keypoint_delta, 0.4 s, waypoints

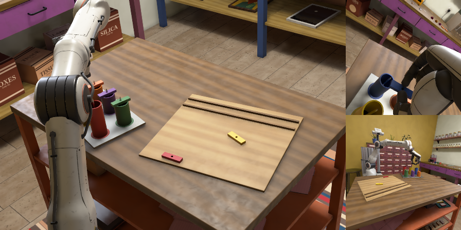R -374 750 1340, -3 100 5, -58 -6 81, 3, tips 24 49 154, 26 82 156, 9 64 89, -15 61 79, -31 60 72. Base. Camera 902, -6 57 82, 100 10 0

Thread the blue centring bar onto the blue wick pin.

R457501513496500504501500497t501508497i501492496m500499501r500501500l501500500 B500500500
